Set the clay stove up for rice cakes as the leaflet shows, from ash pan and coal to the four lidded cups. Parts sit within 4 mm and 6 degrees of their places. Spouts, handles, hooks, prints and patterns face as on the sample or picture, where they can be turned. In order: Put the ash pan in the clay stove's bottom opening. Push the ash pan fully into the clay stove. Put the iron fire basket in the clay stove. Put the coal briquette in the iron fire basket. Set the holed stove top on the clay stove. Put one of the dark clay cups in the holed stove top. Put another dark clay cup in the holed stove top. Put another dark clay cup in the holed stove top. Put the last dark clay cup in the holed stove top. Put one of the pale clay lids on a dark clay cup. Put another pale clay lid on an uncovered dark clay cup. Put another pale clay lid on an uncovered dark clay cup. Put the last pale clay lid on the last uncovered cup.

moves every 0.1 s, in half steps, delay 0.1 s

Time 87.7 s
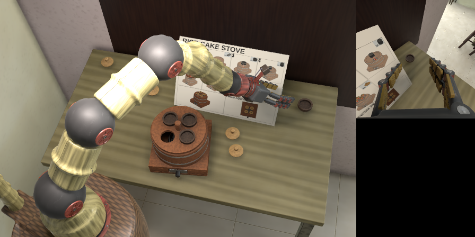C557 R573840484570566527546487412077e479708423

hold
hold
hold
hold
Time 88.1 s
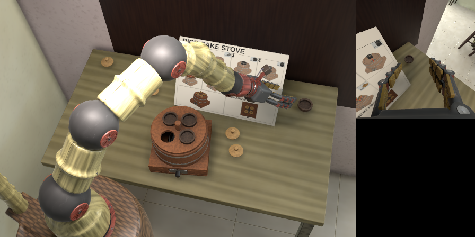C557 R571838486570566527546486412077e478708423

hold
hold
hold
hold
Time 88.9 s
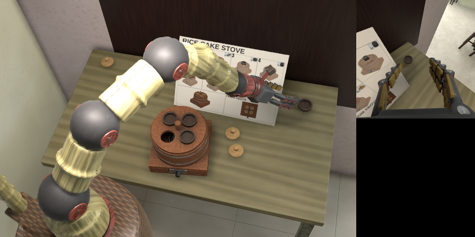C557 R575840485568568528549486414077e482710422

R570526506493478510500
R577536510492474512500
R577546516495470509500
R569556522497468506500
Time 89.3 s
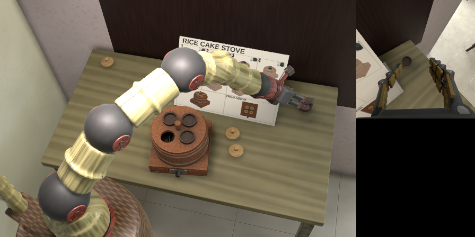C557 R592848488557575534563485424077e495723419

R549556520500470503500
R531550522504472498500
R517552526507472495500
R509562532512472492500
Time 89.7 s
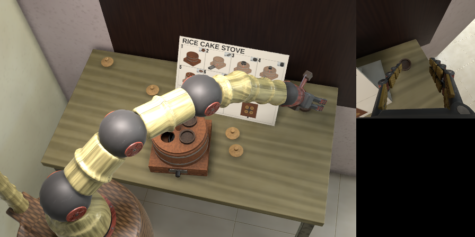C557 R602859492548576544577487438077e498741416

R500570535515474492500
R490562532517478491500
R486544525515482489500e498588493
R482526514511488491500
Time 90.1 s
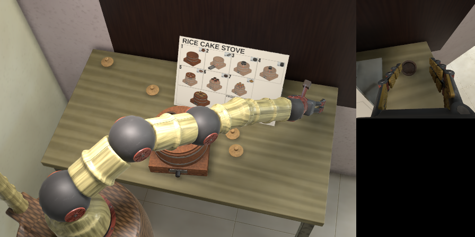C557 R603874499542570558587488452077e497771411

R488510508
hold
R494498500503500500500
hold
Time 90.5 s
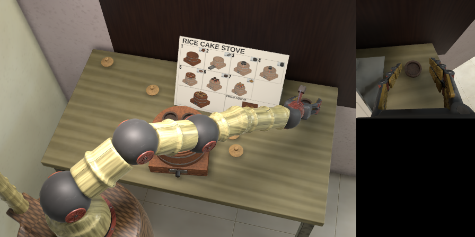C557 R601878502541565564589486457077e496777410

hold
R497498503
R498504509
R496516513
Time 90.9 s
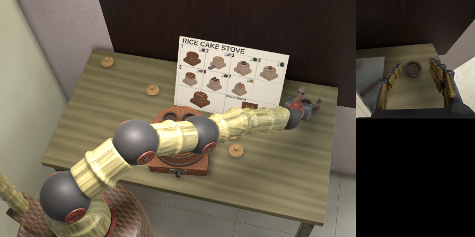C557 R601878502541565564589487457077e496778410

R495524514
R495520509
R497510503499500499473
R496504499e513500512
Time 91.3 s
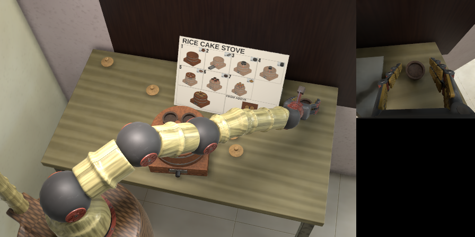C557 R602884505541565564589487457077e497783412

R494502497e513500509
Re506508505
hold
hold
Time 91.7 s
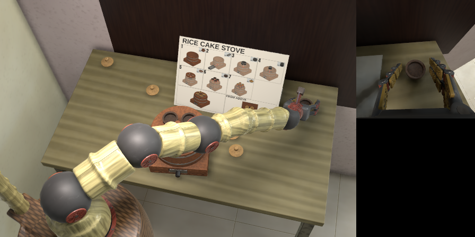C557 R602885505541565564589486457071e498783413

hold
hold
hold
hold
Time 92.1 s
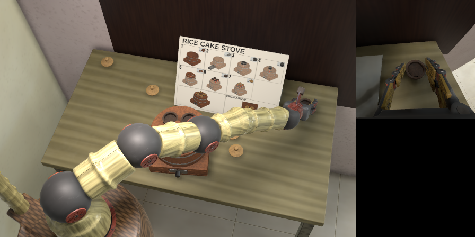C557 R602885505541565564589486457055e498783413

R494496497501500499495
R493494496
hold
hold
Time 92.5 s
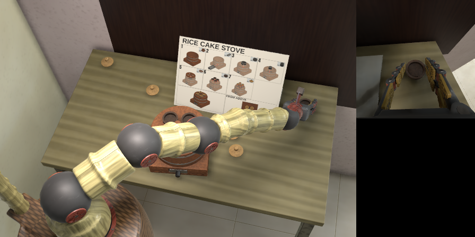C557 R601885505541565564589486457055e498783413

hold
hold
R494494497500500500500
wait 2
R497484497
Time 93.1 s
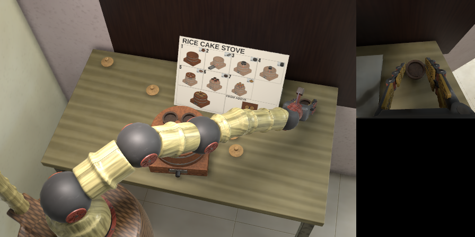C557 R601885505541565564589486457055e498783413

R496470496500502500500
R495460488497510503500
R492456479495518506500
R488448468493526507500
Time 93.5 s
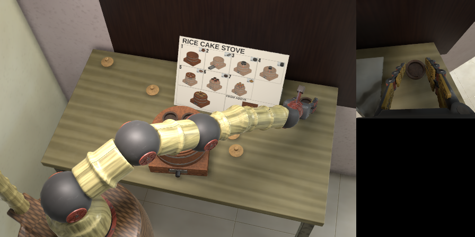C557 R601880503543566561587487452055e497773413

R484440461490532508500
R475434456489536509500
R463432451489538509500
R450432444492538509500
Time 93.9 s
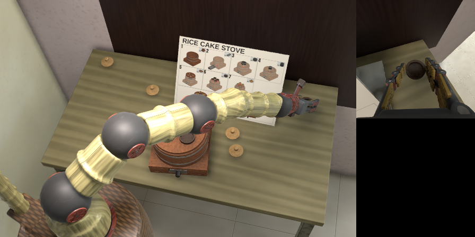C557 R598868495552572546574488434055e494748417

R440432441492538509500
R429434439492536506500
R419436438492532506500
R410444438493528505500
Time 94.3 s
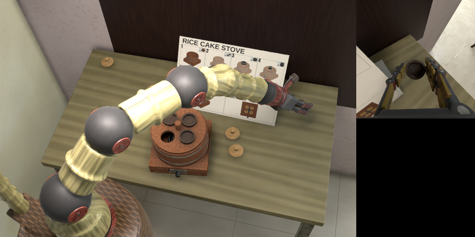C557 R586854484559576527554488417055e486722418

R408448441494526503500
R405456444496524502500
R402460447497522500500
R400464450497518500500
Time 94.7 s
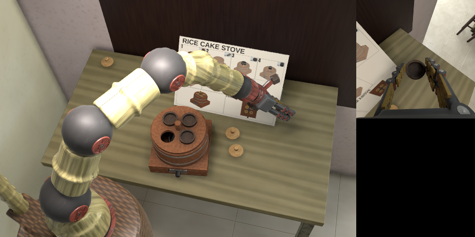C557 R569844473561578516540487409055e476710416

R400466450499516499500
R398468451499514499500
R397472453499512499500
R397474456500510497500
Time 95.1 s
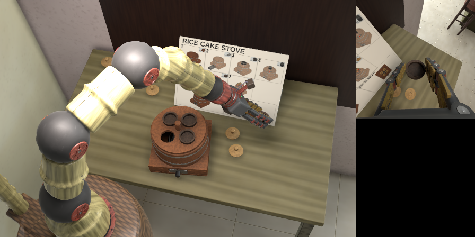C557 R548837463564577508529486405055e462699412

R396476457500510497500
R395478459500508497500
R395480462501508496500
R393482463501506496500
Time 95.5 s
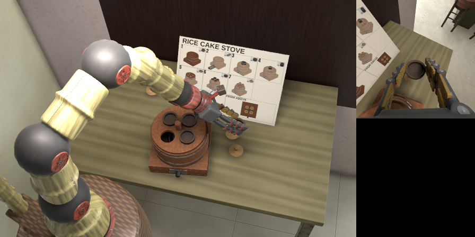C557 R523832453566575504522486404055e444689405

R392484467501504496500
R391490472501502496500
R390494476501502496500
R389502486501498496500
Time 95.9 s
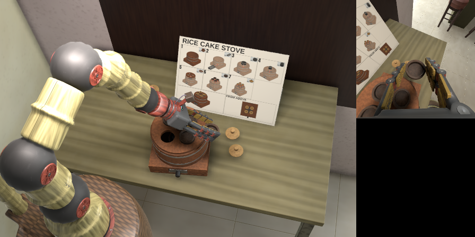C557 R499829446570572504519486403055e430685401

R391510496501494496500
R394522510501488493500
R402532525501482493500
R423540538503478494500
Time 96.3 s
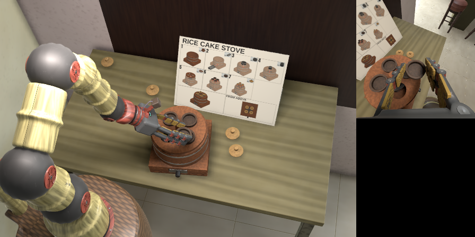C557 R479831446573568507523486404055e421687403

R446542542503478497500
R468534536501482499500
R483520522503488500500
R493506510501494501500
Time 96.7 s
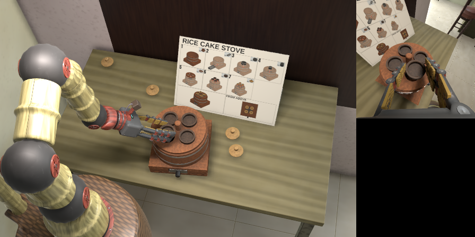C557 R466841456574565519537486408055e414696411

R499500499
hold
hold
hold
